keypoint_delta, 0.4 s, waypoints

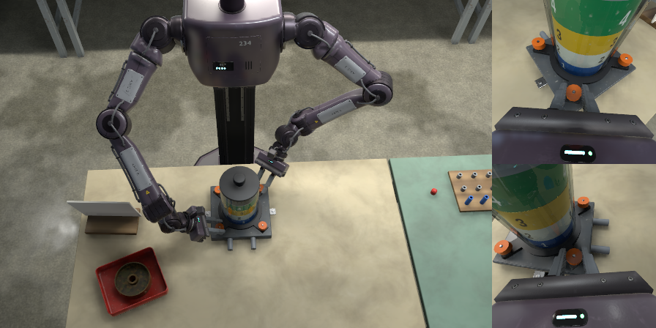R -93 1593 770, 74 64 20, 26 0 -97, 28. L 48 1592 925, -44 65 -62, -82 0 58, 27. Base. Camera 1643, 0 84 54, 100 0 0

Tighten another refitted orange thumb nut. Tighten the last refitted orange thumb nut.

R498500524519500426494500480 L518501485491499518440498541 B500500500
